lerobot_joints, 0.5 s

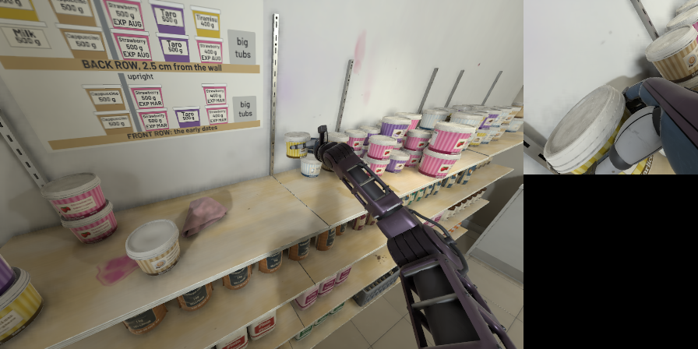R joints 73 44 -45 73 38 -40 108, 738 -280 1479, 77 60 -21, 62 -79 0, 77, tips 11 -9 104, 17 81 106, 2 80 106, -11 78 102, -24 74 92. Torso joints 938. Base. Head -11 28. Camera 143 -21 1687, 87 -17 -47, -19 -98 0
{"j1.pos": 73.4, "j2.pos": 43.7, "j3.pos": -45.4, "j4.pos": 72.8, "j5.pos": 38.2, "j6.pos": -40.1, "j7.pos": 108.0, "grip.pos": 95, "thumb_x.pos": 11.5, "thumb_y.pos": -8.8, "thumb_z.pos": 103.6, "index_x.pos": 16.7, "index_y.pos": 81.2, "index_z.pos": 105.6, "middle_x.pos": 1.9, "middle_y.pos": 79.9, "middle_z.pos": 105.8, "ring_x.pos": -10.8, "ring_y.pos": 78.4, "ring_z.pos": 102.5, "little_x.pos": -23.6, "little_y.pos": 74.4, "little_z.pos": 91.7, "t1.pos": 937.9, "forward.pos": 0.0, "left.pos": 0.0, "turn_left.pos": 0.0, "pan.pos": -11.0, "tilt.pos": 28.0}

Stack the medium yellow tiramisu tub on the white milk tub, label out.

{"j1.pos": 75.7, "j2.pos": 37.3, "j3.pos": -42.2, "j4.pos": 57.1, "j5.pos": 19.2, "j6.pos": -41.1, "j7.pos": 116.7, "grip.pos": 76, "thumb_x.pos": 13.6, "thumb_y.pos": 25.2, "thumb_z.pos": 106.6, "index_x.pos": 16.9, "index_y.pos": 61.7, "index_z.pos": 106.4, "middle_x.pos": 2.9, "middle_y.pos": 63.0, "middle_z.pos": 103.8, "ring_x.pos": -10.4, "ring_y.pos": 74.0, "ring_z.pos": 102.6, "little_x.pos": -23.3, "little_y.pos": 73.9, "little_z.pos": 91.9, "t1.pos": 938.1, "forward.pos": 0.0, "left.pos": 0.0, "turn_left.pos": 0.0, "pan.pos": -10.8, "tilt.pos": 27.9}
